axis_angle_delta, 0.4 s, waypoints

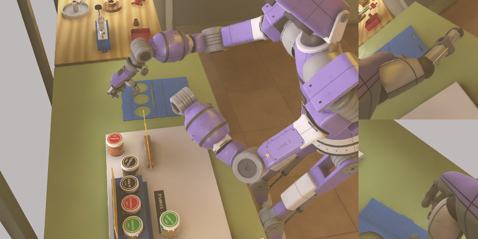R 624 -286 51, -13 0 -99, 99 -2 -13, 31, tips 16 16 107, 16 78 107, 6 44 75, -10 40 66. L 417 -126 42, 0 5 -100, 2 100 5, 70, tips 109 -60 58, 25 -136 105, 4 -153 102, -16 -136 106. Base. Camera 584 834 1069, -11 -69 -72, -99 15 1

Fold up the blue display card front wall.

right position: 0.1 1.5 -1.1; rotation: 0.43 -0.22 0.87 0.2; gripper: 3.1; thumb: 0.0 0.0 0.0; index: 0.0 0.0 0.0; middle: 0.0 -0.1 -0.1; ring: 0.0 0.0 -0.1
left position: 0.3 -0.1 -3.3; rotation: -0.99 -0.02 0.13 3.8; gripper: 7.0; index: 0.0 -0.2 -0.1; ring: 0.0 0.0 0.0
base: 0.0 0.0 0.0
